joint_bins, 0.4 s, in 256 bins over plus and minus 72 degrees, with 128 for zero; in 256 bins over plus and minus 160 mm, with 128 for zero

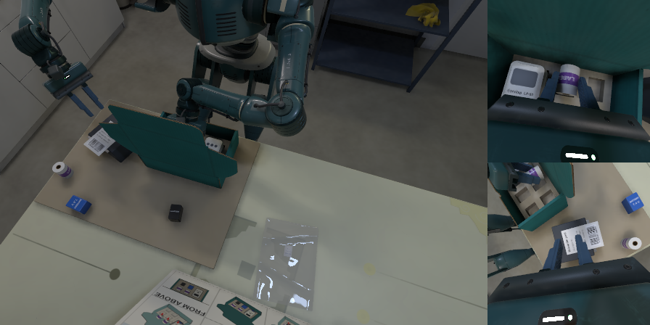R joints 83 74 -82 114 -75 66 -35, 433 -243 194, 17 48 -86, 95 -31 1, 26. L joints 78 18 -106 117 -146 90 110, 430 23 76, 63 3 -78, 5 -100 0, 36. Torso joints 348. Base. Camera 743 356 810, -43 -17 -89, -36 93 -1

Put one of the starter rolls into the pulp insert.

128 128 128 128 128 128 128 60 127 128 127 127 127 127 129 59 128 128 128 128
